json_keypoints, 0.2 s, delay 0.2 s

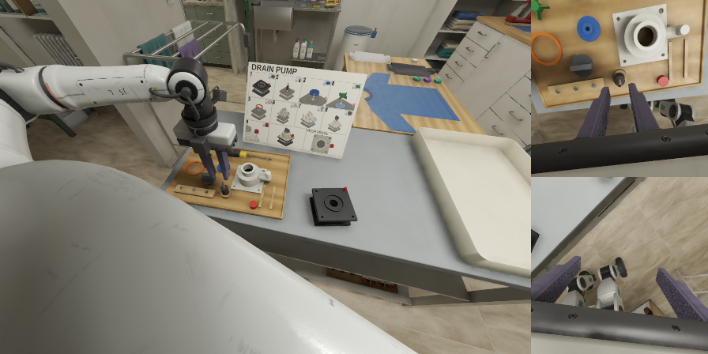R 321 -320 266, 0 1 -100, -50 -86 -1, 128. L 337 325 122, 0 0 -100, 35 -94 0, 32. Base. Head 32 52. Camera 134 40 526, 52 32 -79, 53 -85 0
{"right": {"points": [321.0, -320.6, 386.1, 358.6, -256.1, 266.5, 283.9, -383.9, 265.7]}, "left": {"points": [336.7, 325.0, 242.4, 345.7, 300.4, 122.5, 327.8, 348.9, 122.4]}, "base": [0.0, 0.0, 0.000], "head": [0.558, 0.914]}

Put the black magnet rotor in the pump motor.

{"right": {"points": [320.9, -320.7, 386.0, 358.5, -256.2, 266.4, 283.8, -384.0, 265.6]}, "left": {"points": [336.1, 324.8, 232.4, 346.1, 300.6, 112.5, 327.2, 348.7, 112.4]}}
